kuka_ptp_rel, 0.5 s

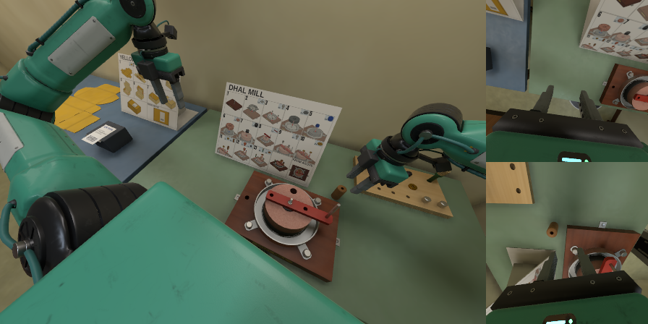R joints 97 35 -93 111 -79 81 -38, 510 -79 151, -6 15 -99, -92 -39 -1, 41. L joints 136 88 -103 122 110 -116 48, 367 460 300, 0 0 -100, 17 -99 0, 53. Torso joints 560. Base. Camera 118 45 547, 54 36 -76, 56 -83 0

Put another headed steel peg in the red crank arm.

R: PTP_REL {A1 -1.06, A2 4.79, A3 -2.17, A4 -11.50, A5 -1.93, A6 3.51, A7 -26.27}
L: PTP_REL {A1 -0.03, A2 0.10, A3 -0.03, A4 0.04, A5 -0.07, A6 0.03, A7 -0.06}
